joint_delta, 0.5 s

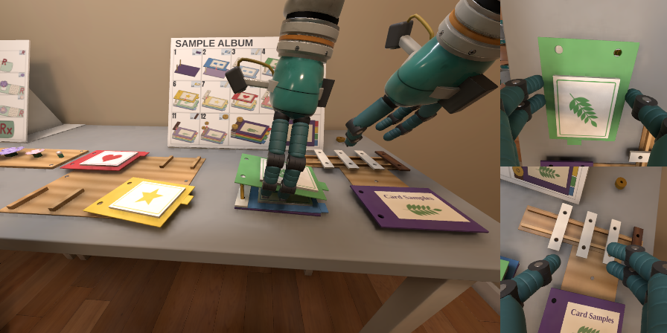R joints 83 75 -77 135 -132 78 -17, 464 -226 93, 59 -7 -80, 17 -96 21, 50, tips 0 -34 146, 12 33 147, -12 33 147. L joints 94 19 -72 85 82 -98 -103, 421 -54 54, 2 14 -99, 99 -13 0, 87, tips 0 54 146, 12 -49 147, -12 -50 147. Torso joints 472. Base. Head -3 30. Camera 198 -5 188, 87 -4 -50, -5 -100 0

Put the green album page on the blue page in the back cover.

Rt500500500i500500500m500500500 L465550538542505553449485t500495500i500504500m500503500 B500500500
